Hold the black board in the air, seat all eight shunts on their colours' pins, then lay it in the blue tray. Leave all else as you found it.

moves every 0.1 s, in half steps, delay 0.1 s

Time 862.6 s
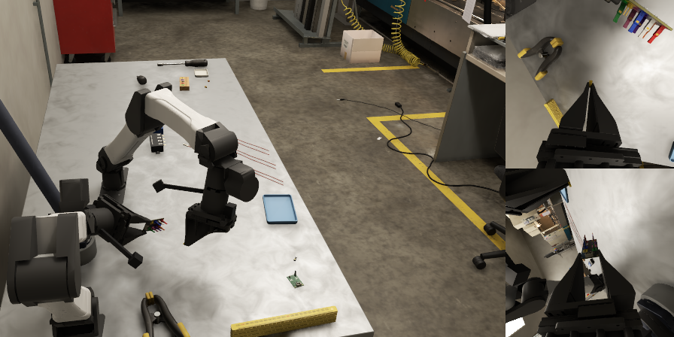C531 R448686491545546577461587471029 L470690478486593467533536587004

L440482522
L439490532493506501500
L449496530503502508500
L469500518510502512500
L483498507508502511500
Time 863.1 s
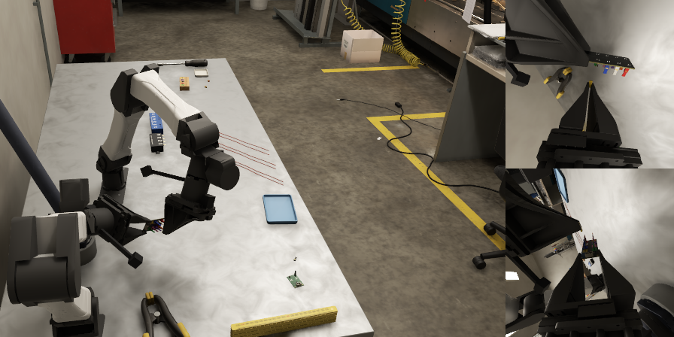C531 R448686491545546577461587471029 L457688484478589461547545576004

L490500502
hold
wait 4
L493502505504500502500
L491500513505500503500
L489500517506500505500
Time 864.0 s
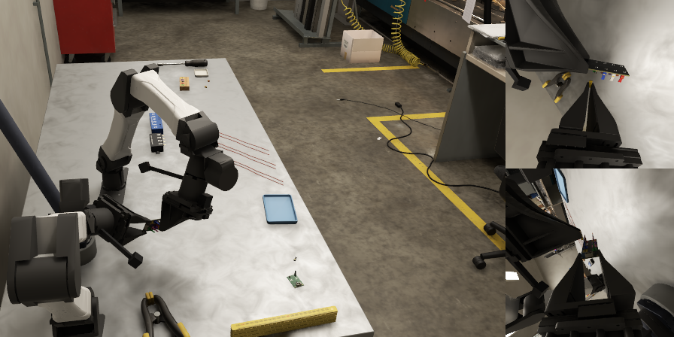C531 R448686491545546577461587471029 L455688486475590464545544578004

L485498517508502506500
L487498513
L495498511504500502500
L497500505
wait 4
L494500508504500502500
L493498510505500503500
R501500498 L490498511505500503500
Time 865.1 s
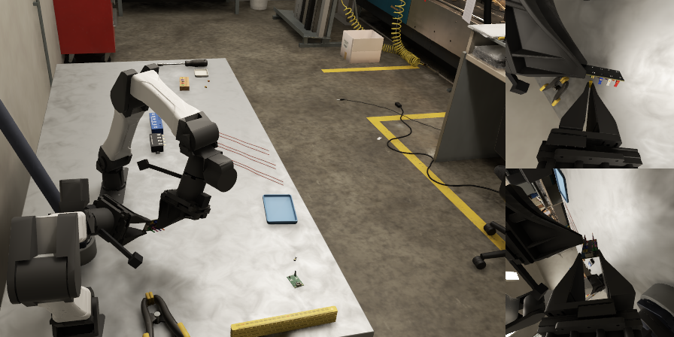C531 R448686491545546577461587471029 L454687488472590467544543579004

R504502496498502499500 L489498513506500505500
R513504488496506496500 L480496517509500509500
R519508480492510494500 L468492524513500513500
R526512470489514490500 L459488533515500519500
R533516461486518488500 L446486540519502525500
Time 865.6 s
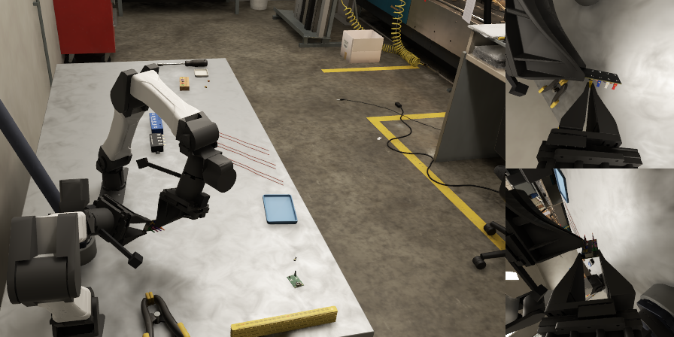C531 R448686490546546576461587471029 L452687489470590469543542580004

R538518456484522487500 L439482546522502527500
R540520451480524486500 L438480547523502530500
L438480547
R539520453482522487500 L441482547522502527500
R529516465487516489500 L458488535517500520500
R516510481492508494500 L475494523513500511500
R507506490496504498500 L488498514506500505500
R502502496498500499500 L499500506503500499500
R501502498500500500500 L498500504
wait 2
L500500504503500499510
L500500504503500499506
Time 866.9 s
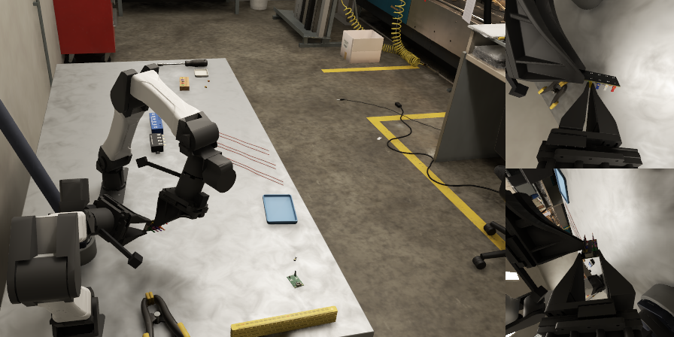C531 R448686490546546576461587471029 L452687490469590469543542580004

hold
hold
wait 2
L513506493499502497500
L524512483496502494500
L529514479497504492500
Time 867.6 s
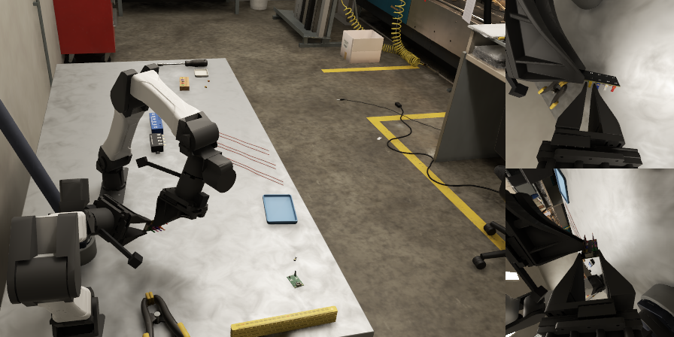C531 R448686490546546576461587471029 L453687489470590469543542580010

L528514480499504493500
L521512488
L512510495500502496500
hold
hold
